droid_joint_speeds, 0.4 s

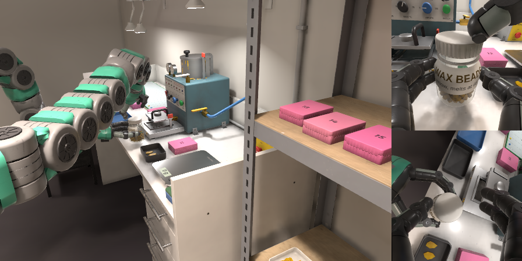R joints 5 30 -17 -5 23 25 20, 857 227 157, 28 58 -76, 93 4 37, 68, tips 0 -44 145, 12 42 146, -12 42 147. L joints 18 21 -2 26 137 24 -80, 851 228 70, 89 -43 -14, -43 -90 0, 56, tips 0 37 145, 12 -35 146, -12 -36 146. Camera 191 -751 542, 67 64 -39, 68 -73 -4

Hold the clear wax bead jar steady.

[-0.21, 0.00, 0.10, -0.09, -0.21, 0.21, -1.53, 0.46, 0.000, 0.000, 0.000, 0.000, 0.000, 0.000, 0.000, 0.000, 0.000, 0.00, -0.06, -0.05, 0.08, 0.11, 0.05, -0.07, 0.67, 0.000, 0.000, 0.000, 0.000, 0.000, 0.000, 0.000, 0.000, 0.000]
